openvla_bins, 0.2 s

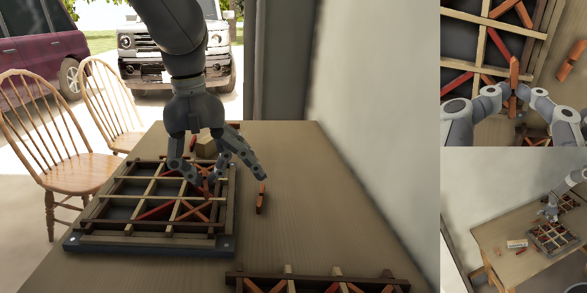R -32 60 555, 12 89 43, 99 -15 4, 4, tips 0 -16 176, 30 108 169, 0 12 178, -30 109 168. Base. Camera 396, -3 -90 -44

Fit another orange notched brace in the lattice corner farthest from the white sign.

86 132 123 124 95 112 0 128 128 128 128 128 128 128 128 128 128 128 128 128 128 128
